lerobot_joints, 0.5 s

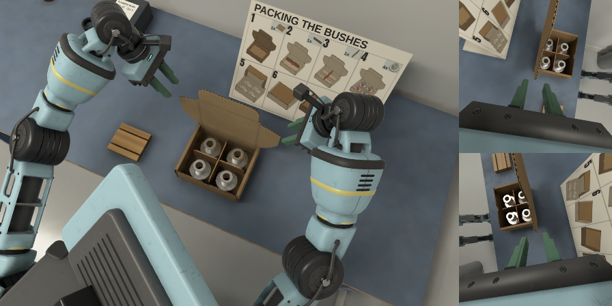R joints 141 20 -62 37 -81 112 -62, 654 -208 224, 0 45 -89, 100 0 0, 30. L joints 140 12 -62 39 -80 106 -54, 656 109 223, 1 -47 -88, -100 0 -1, 30. Torso joints 279. Base. Camera 298 -208 990, 31 14 -94, 40 -92 0
{"right_j1.pos": 140.8, "right_j2.pos": 20.4, "right_j3.pos": -61.9, "right_j4.pos": 36.8, "right_j5.pos": -80.7, "right_j6.pos": 111.9, "right_j7.pos": -62.1, "right_grip.pos": 28, "left_j1.pos": 140.2, "left_j2.pos": 12.2, "left_j3.pos": -61.7, "left_j4.pos": 38.5, "left_j5.pos": -80.3, "left_j6.pos": 105.9, "left_j7.pos": -54.3, "left_grip.pos": 27, "t1.pos": 279.0, "forward.pos": 0.0, "left.pos": 0.0, "turn_left.pos": 0.0}

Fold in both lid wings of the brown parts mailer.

{"right_j1.pos": 132.5, "right_j2.pos": 23.9, "right_j3.pos": -61.3, "right_j4.pos": 50.5, "right_j5.pos": -79.9, "right_j6.pos": 105.4, "right_j7.pos": -55.6, "right_grip.pos": 23, "left_j1.pos": 133.0, "left_j2.pos": 14.2, "left_j3.pos": -62.4, "left_j4.pos": 49.5, "left_j5.pos": -80.9, "left_j6.pos": 100.3, "left_j7.pos": -48.4, "left_grip.pos": 20, "t1.pos": 278.9, "forward.pos": 0.0, "left.pos": 0.2, "turn_left.pos": 0.0}
